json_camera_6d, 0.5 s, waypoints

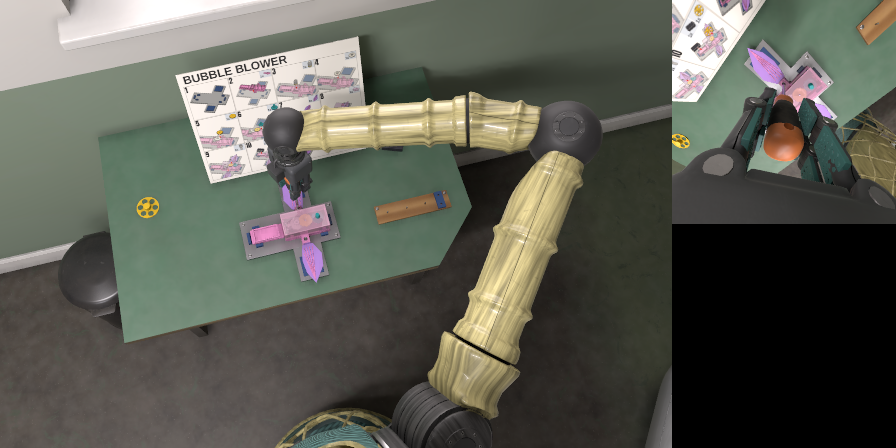R -93 -90 1312, -1 35 94, 66 71 -26, 30. Base. Camera 2141, 0 -35 -94
{"arm": {"position": [-0.093, -0.090, 1.312], "rotation": [0.753, -0.616, 0.232, 0.658, 0.708, -0.256], "gripper": 0.030}, "base": [0.000, 0.000, 0.000]}

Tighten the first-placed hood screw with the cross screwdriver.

{"arm": {"position": [-0.094, -0.090, 1.314], "rotation": [0.946, -0.303, 0.112, 0.323, 0.889, -0.326], "gripper": 0.020}, "base": [0.000, 0.000, 0.000]}
